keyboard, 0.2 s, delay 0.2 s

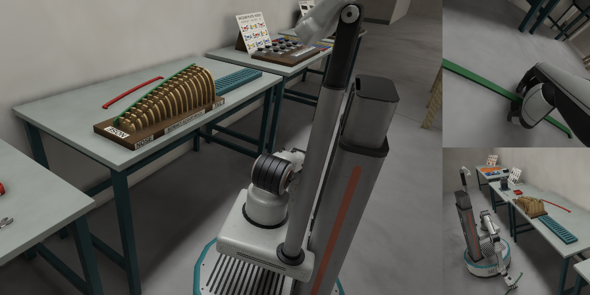R 427 1378 1336, 1 100 3, 12 -3 99, 13, tips 24 42 155, 25 92 157, 9 62 105, -14 57 94, -30 56 85. Base. Camera 1381, 3 51 86, 100 -6 0

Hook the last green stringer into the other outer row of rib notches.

> f2 w1
